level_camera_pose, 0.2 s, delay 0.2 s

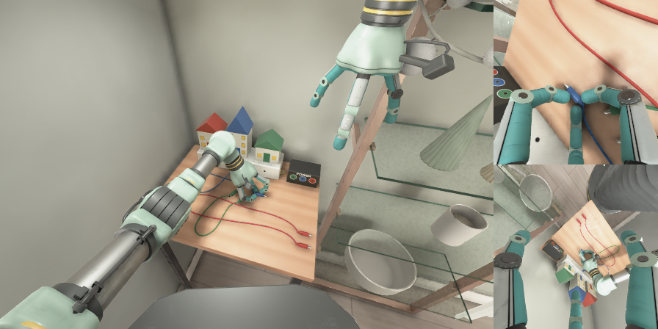R 188 204 344, 1 100 0, -100 1 -4, 142, tips 0 -82 147, 71 41 147, -71 41 147. L 42 602 489, 50 86 -11, -60 25 -76, 20, tips 0 18 132, 16 -9 133, -15 -8 133. Base. Head -2 43. Camera 611, 0 68 73, 100 0 0
R547551336501600500400501496142t500500500i500500500m500500500 L511650372550586489440525424020t500500500i500500500m500500500 B500500500 E500500

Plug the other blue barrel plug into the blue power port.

R547551336500600500400500496142 L511652372550586488438525426019t500501500
